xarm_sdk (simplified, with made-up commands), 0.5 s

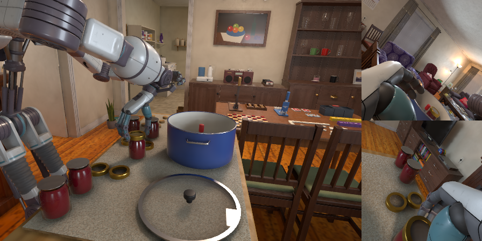R 554 -86 116, 0 -1 -100, -71 -71 1, 65, tips 21 14 153, 34 100 154, 9 98 154. L 599 332 264, -2 -97 -25, -98 6 -17, 84, tips 21 -5 153, 33 -111 155, 9 -110 154. Base. Camera 838 -847 442, -13 94 -32, 99 15 4
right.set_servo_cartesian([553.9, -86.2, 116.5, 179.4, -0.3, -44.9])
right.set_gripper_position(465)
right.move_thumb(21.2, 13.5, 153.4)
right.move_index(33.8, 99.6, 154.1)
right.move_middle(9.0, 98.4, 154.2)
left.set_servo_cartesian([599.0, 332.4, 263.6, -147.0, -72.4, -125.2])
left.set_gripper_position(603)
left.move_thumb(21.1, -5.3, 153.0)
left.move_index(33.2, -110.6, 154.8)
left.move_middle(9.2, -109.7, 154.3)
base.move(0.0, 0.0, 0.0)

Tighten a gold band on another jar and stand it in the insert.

right.set_servo_cartesian([553.8, -86.1, 112.9, 179.5, -0.3, -58.4])
right.set_gripper_position(349)
right.move_thumb(23.4, 39.6, 149.8)
right.move_index(32.4, 87.8, 153.2)
right.move_middle(8.9, 86.3, 152.0)
left.set_servo_cartesian([599.5, 332.3, 263.3, -147.0, -72.4, -125.2])
left.set_gripper_position(601)
left.move_thumb(21.2, -5.0, 153.0)
left.move_index(33.2, -111.0, 154.9)
left.move_middle(9.2, -109.9, 154.3)
base.move(-0.1, -0.2, 0.0)
